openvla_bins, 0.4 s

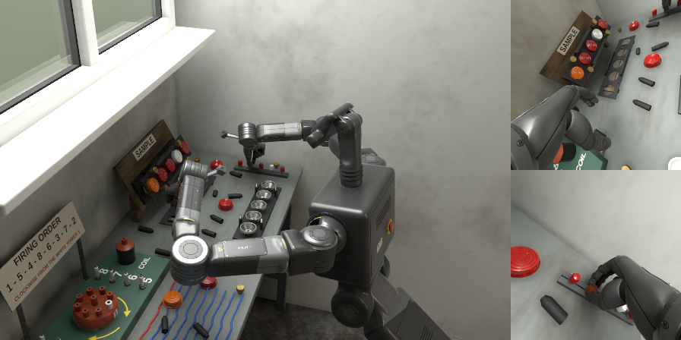R -19 -31 2199, -1 83 56, 26 -53 80, 13, tips 15 32 125, 24 59 126, 7 59 126, -10 40 66, -22 39 60. L -223 130 1698, -2 86 51, 53 44 -73, 74, tips 15 -2 124, 24 -91 125, 6 -91 125, -10 -40 66, -21 -39 60. Base. Camera 1132, 2 -86 -51

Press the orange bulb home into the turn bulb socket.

128 128 128 128 128 128 0 130 145 120 126 122 124 127 122 123 128 127 125 129 128 125 128 128 128 128 128 128 198 128 128 128 128 128 128 128 128 128 128 128 128 128 128 128 128 128 128
